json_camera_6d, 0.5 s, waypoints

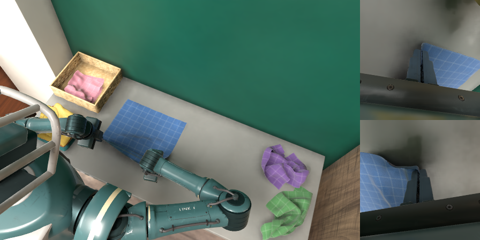R -95 189 1139, -2 28 96, -20 94 -27, 2. L -325 74 1187, 11 27 96, 23 -94 24, 2. Base. Camera 1911, 5 -48 -88
{"right": {"position": [-0.095, 0.189, 1.139], "rotation": [0.979, 0.198, -0.042, -0.202, 0.940, -0.275], "gripper": 0.002}, "left": {"position": [-0.325, 0.074, 1.187], "rotation": [-0.966, -0.194, 0.169, 0.232, -0.942, 0.242], "gripper": 0.002}, "base": [0.000, 0.000, 0.000]}

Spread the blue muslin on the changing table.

{"right": {"position": [-0.101, 0.207, 1.140], "rotation": [0.999, 0.048, 0.022, -0.038, 0.941, -0.336], "gripper": 0.000}, "left": {"position": [-0.332, 0.091, 1.190], "rotation": [-0.994, -0.038, 0.105, 0.069, -0.949, 0.308], "gripper": 0.005}, "base": [0.000, 0.000, 0.000]}
